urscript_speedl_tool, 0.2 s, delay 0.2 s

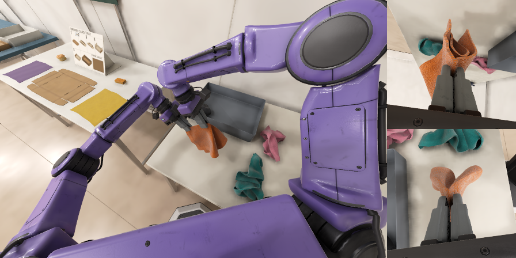R 42 404 315, 50 83 -23, -42 0 -91, 8. L -25 471 346, 69 65 -32, 42 0 91, 6. Base. Head -11 54. Camera 1490, 0 81 58, 100 0 0

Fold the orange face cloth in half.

speedl(in_tool([-0.008, 0.000, -0.003, 0.02, 0.36, 0.01]), a=5) # right
rq_move(237) # right
speedl(in_tool([0.009, -0.003, 0.035, -0.01, -0.35, 0.02]), a=5) # left
rq_move(235) # left
set_base([0.000, 0.000, 0.00])
set_head([0.00, 0.00])
